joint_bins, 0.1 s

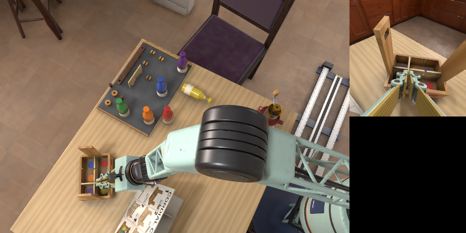R joints -20 57 107 158 26 9, 915 387 73, 55 38 -74, 57 -82 0, 3. Torso joints 176. Base. Camera 585 357 1276, 17 -28 -94, -86 -51 0

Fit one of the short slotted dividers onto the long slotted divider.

128 128 128 128 128 128 20 128 128 128 128
